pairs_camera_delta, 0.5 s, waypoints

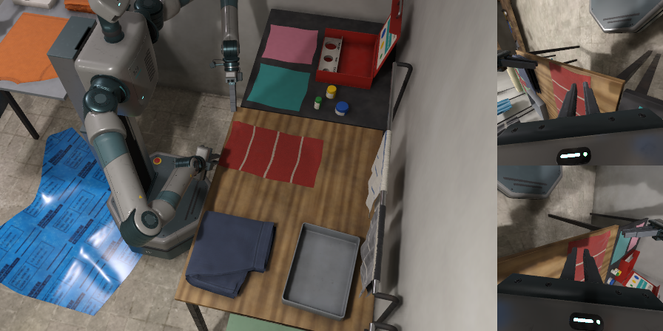R -134 -27 1891, 34 -13 93, 26 -94 -22, 16. L -66 -252 2034, 4 97 23, 6 -23 97, 16. Base. Camera 2436, -2 -54 -84

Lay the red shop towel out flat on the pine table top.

R: rotation rx=-0.2 ry=+0.1 rz=+0.0 | L: position x=+0 y=+1 z=+0 rotation rx=+0.3 ry=+0.0 rz=-0.1 | base forward=-66 left=+16 turn_left=+0.0
